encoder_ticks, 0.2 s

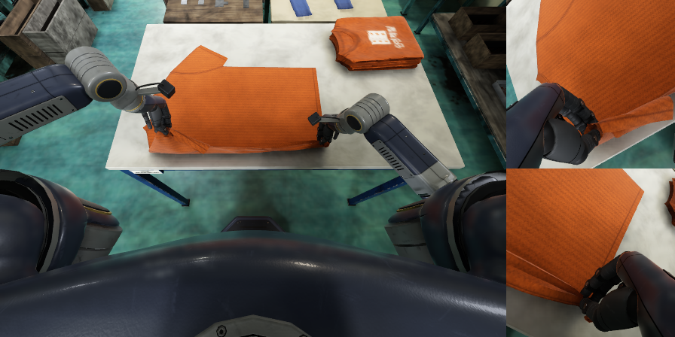R joints 74 50 -98 109 37 -77 37, 418 -236 862, -25 0 -97, 97 0 -25, 0, tips 17 45 122, 22 59 126, 4 57 126, -12 50 122, -27 53 109. L joints 69 89 -100 114 73 -70 49, 397 258 959, -35 0 -94, -94 0 35, 0, tips 16 -45 121, 20 -60 126, 4 -55 124, -12 -52 122, -28 -54 109. Torso joints 617. Base. Head 0 69. Camera 89 0 1452, 36 0 -93, 0 -100 0
2886,2622,928,3285,2464,1168,2468,0,17,45,122,22,59,126,4,57,126,-12,50,122,-27,53,109,2837,3061,912,3348,2875,1249,2600,0,16,-45,121,20,-60,126,4,-55,124,-12,-52,122,-28,-54,109,617,0,0,2048,2048,2830

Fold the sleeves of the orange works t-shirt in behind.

2817,2644,982,3229,2519,1137,2457,0,18,67,111,20,40,119,4,48,122,-12,51,122,-27,52,109,2755,3066,940,3226,2927,1230,2548,0,18,-64,112,20,-42,119,5,-49,122,-12,-52,122,-28,-54,109,617,0,0,2048,2048,2830
